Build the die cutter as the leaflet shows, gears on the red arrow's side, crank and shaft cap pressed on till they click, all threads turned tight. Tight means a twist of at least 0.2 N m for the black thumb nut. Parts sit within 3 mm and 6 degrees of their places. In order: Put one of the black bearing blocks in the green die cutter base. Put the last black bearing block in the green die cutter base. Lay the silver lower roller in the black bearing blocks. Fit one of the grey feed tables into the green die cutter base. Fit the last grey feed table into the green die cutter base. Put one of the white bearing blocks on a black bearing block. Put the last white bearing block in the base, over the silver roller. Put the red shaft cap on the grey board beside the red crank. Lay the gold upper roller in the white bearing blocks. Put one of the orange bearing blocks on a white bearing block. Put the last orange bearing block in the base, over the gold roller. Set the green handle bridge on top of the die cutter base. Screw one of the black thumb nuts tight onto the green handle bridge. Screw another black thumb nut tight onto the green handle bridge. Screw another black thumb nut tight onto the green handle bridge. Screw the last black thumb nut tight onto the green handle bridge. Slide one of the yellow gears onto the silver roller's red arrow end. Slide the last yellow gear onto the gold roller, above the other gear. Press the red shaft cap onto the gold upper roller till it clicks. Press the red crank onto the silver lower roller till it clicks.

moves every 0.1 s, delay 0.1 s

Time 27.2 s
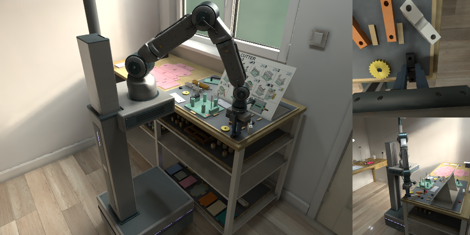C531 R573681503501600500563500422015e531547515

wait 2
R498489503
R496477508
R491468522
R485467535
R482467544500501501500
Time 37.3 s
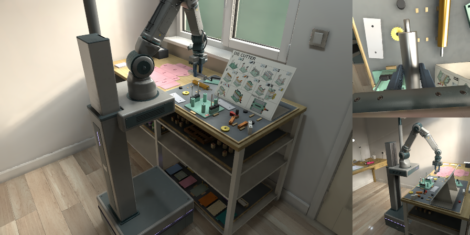C531 R535649613500600500580500561031e507525566

R511489446
R511489446
R511490446
R511493447
R510505451
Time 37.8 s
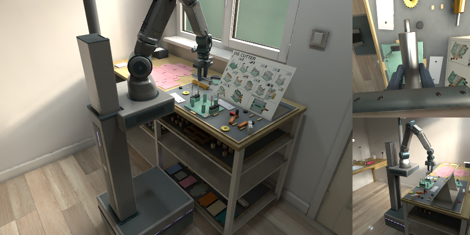C531 R539645586500600500580500561031e500518550

R509519459
R505535475
R502543490
R499539499
R500528501
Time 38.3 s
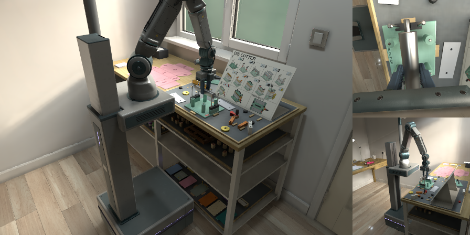C531 R542659571500600500580500560031e508522545

R500513501
hold
hold
R499499500
hold
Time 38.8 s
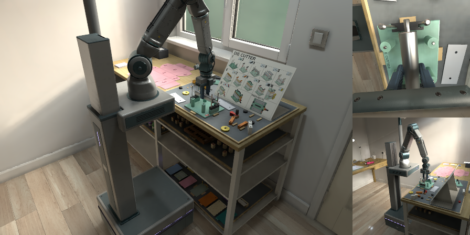C531 R542665572501600500580500560031e514526549

R500503500
R500509500
R500514500
R500514500
R499510500
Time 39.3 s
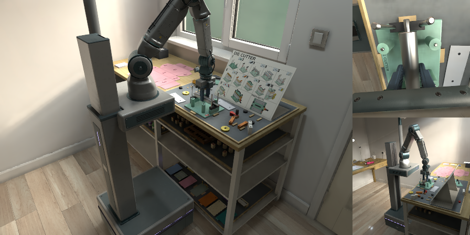C531 R542669572500600500580500560031e517529551

hold
R499501499500500500510
R500500499500500500509
hold
hold
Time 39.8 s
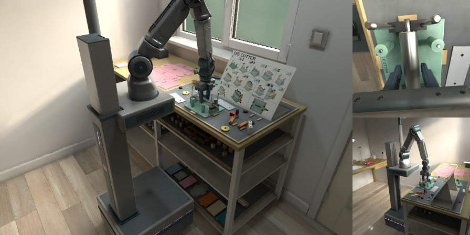C531 R542671571501600500580500560040e519530553

hold
hold
R500490500
R502480501500500500506
R512474505500501500500
R524477510500502500515
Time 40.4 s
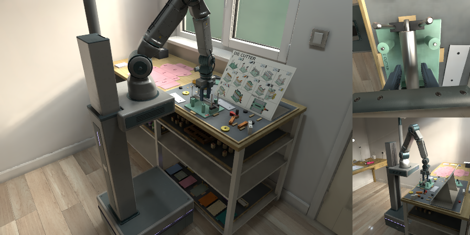C531 R542666572501600500580500560047e516528551

R537484515500503500500
R544492517500504500509
R547499519500504500500
R547505519500504500505
R539516516500504500500
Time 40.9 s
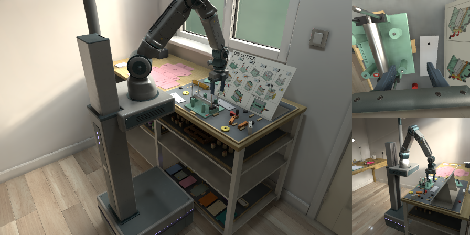C531 R562661579500600500583500556070e520531548

R530526511
R516528506
R507523503
R501513500
hold
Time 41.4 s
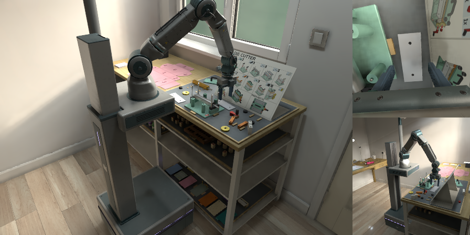C531 R573672582500600500585500553069e531543552

hold
hold
R500508500
R500517500500501500500
R500523500
R500521500
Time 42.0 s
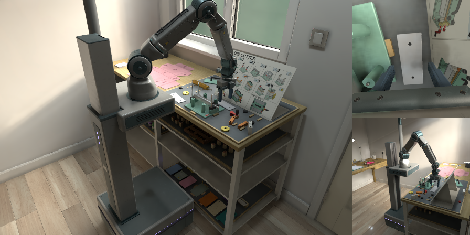C531 R573675582500600500585500553069e533546553

R500516500
R500510500
R500504500
hold
hold
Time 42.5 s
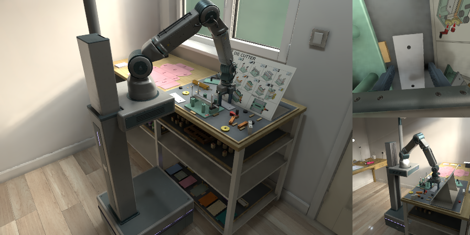C531 R574683582500600500585500552069e536550555

R500500500500500500460
R500500500500500500460
R500500500500500500460
R500500500500500500490
R500500500500500500490
R500500500500500500490
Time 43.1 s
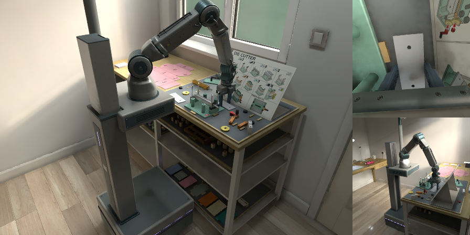C531 R574683582500600500585500552053e536550555

hold
hold
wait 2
R499490500
R497478499500499500500
R489466498
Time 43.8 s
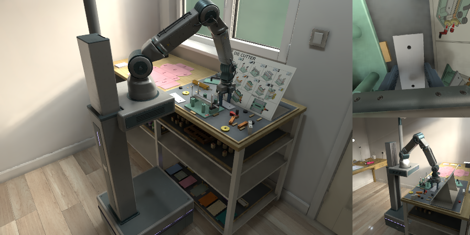C531 R573680582500600500585500552053e536549555

R481460496501498500500
R475456496500497500500
R473454494500496500500
R472454495500496501500
R472457495500497501500
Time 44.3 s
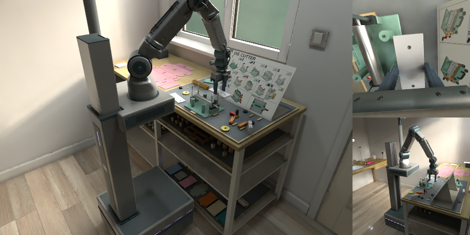C531 R562659581501600500582499557053e522533549

R472470495500497501500
R474488495500497500500
R484515497
R494534499
R499537500
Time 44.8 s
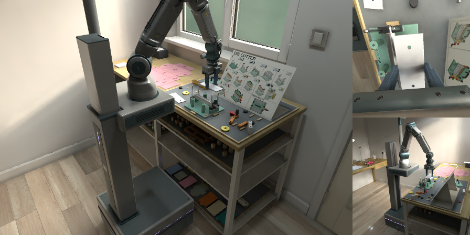C531 R551653579501600500580499560053e510523546

R500527500
R499513500
R500505500500500500500
hold
hold
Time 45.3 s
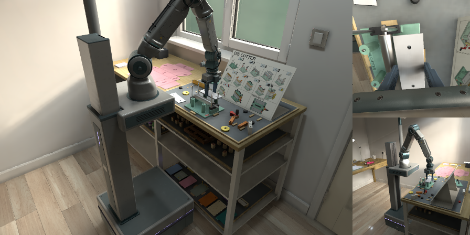C531 R551663579501600500580500560053e518529550

hold
R500501500
R500503500
R500505500499500500500
R500506500
R500506500
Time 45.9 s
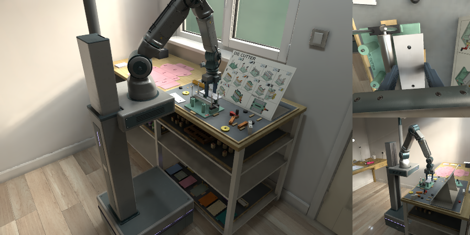C531 R551664579501600500580500560053e518530551

hold
hold
R500500500
hold
hold
R500500500500500500510
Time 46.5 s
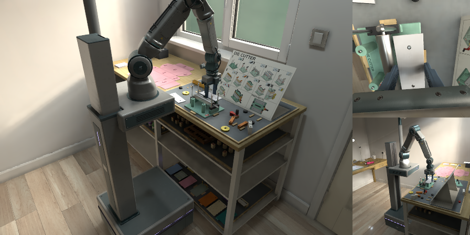C531 R551666579501600499580500560053e520531552

R500500500500500500504
hold
hold
hold
hold
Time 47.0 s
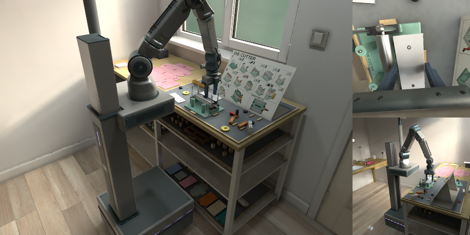C531 R551666579501600499580500560057e520531552

hold
R500488500
R500475500
R500461499
R497455501500500500503
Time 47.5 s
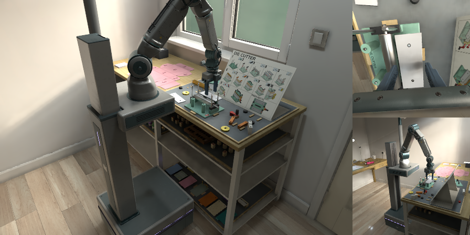C531 R551660579501600499580500560057e517528550

R486457507500501500500
R472466514500502500503
R460484520500503501500
R455500524501504501503
R453512525501504500500
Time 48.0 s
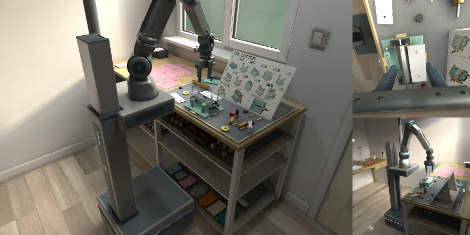C531 R539644586500600499582500557064e500518548

R453517525500504500500
R453520524500504500500
R454522523500504501504
R456525522500504501500
R458529521500503500500
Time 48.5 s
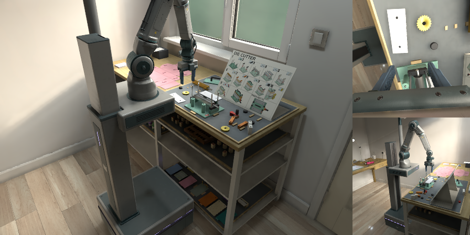C531 R516654599501600500586500551068e496518560

R464534519500503500500
R471536515
R482533509
R492526503
R498514501501501500500
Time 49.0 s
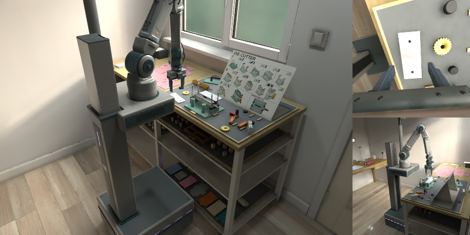C531 R502670607501600500588500548068e495526584

R500505500
hold
hold
hold
R500508500
R500517500
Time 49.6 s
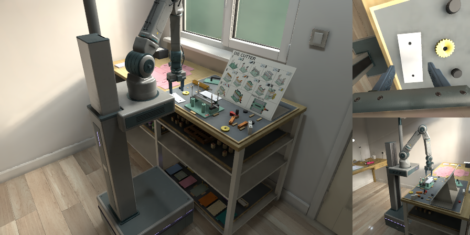C531 R502673608501600501588499548068e495529588

R501523500
R501522500
R500516500
R500510500
R500504500
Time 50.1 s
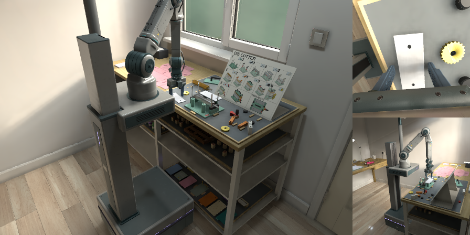C531 R502682608501600501588499548068e496537598

hold
hold
R500500500500500500460
R500500500500500500460
R500500500500500500460
R500500500500500500490
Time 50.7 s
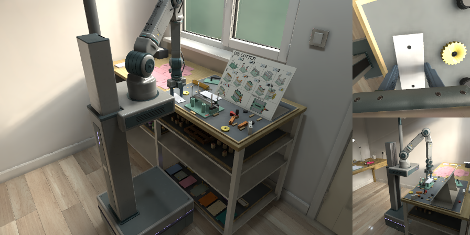C531 R502683608501600501588499548053e496538599

R500500500500500500490
R500500500500500500490
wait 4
R500488500
R500474500
R500459499
R500450499
R501443500
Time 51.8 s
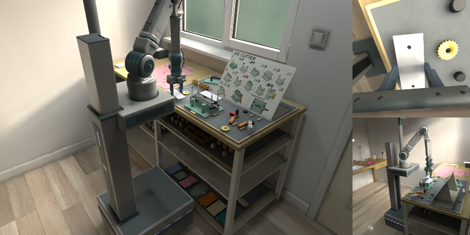C531 R502676608501600501588499548053e495530590

R502443498
R509448489500498500500
R517457478500497500500
R526472466500497501500
R532486458500496501500
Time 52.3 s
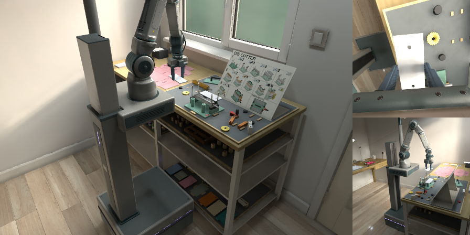C531 R505647603501600501587499550053e487514560

R536494455499495500500
R536495453499495500500
R536495453499495500500
R535497454500496499500
R533508458500496499500
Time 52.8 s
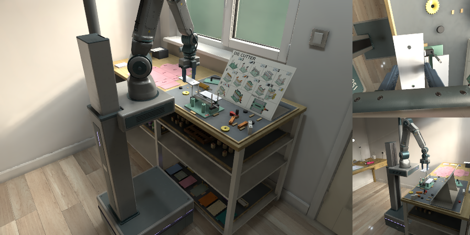C531 R521643580500600500583500556053e485512547

R528521464500496499500
R518537478
R508546491
R500542499499499500500
R499531501
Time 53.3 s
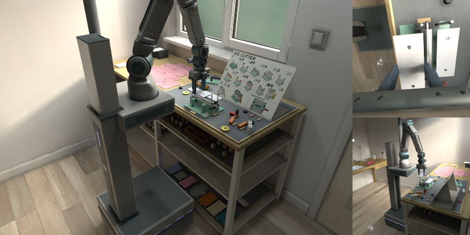C531 R532655564501600500580499560053e501518543

R499516501
hold
hold
R500499500
hold
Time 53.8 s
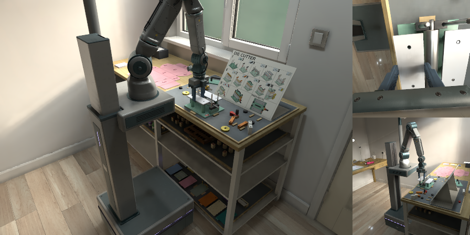C531 R532664564501600500580500561053e508522548

R500501500
R500503500
R500505500500501500500
R501506500
R500506500
hold
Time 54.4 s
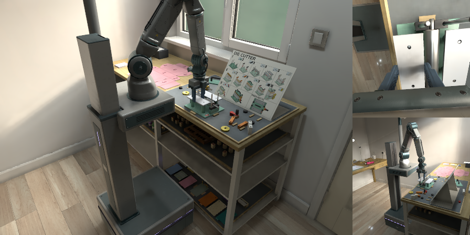C531 R532665564501600500580500560053e510523549

hold
hold
R500500500500500500510
R500500500500500500504
hold
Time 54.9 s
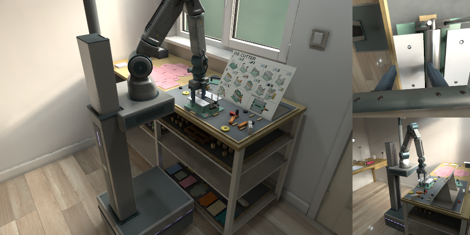C531 R532666564501600500580500560063e511524550

hold
hold
hold
R501490499
R504481497500501500497
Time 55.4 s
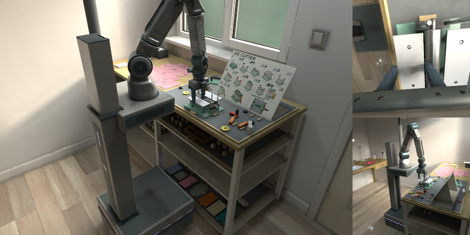C531 R532666564501600500580500560057e511524550

R517481486500507500500
R532490475500512501495
R542496468500516501500
R544498466500517500496
R543498465500517499500
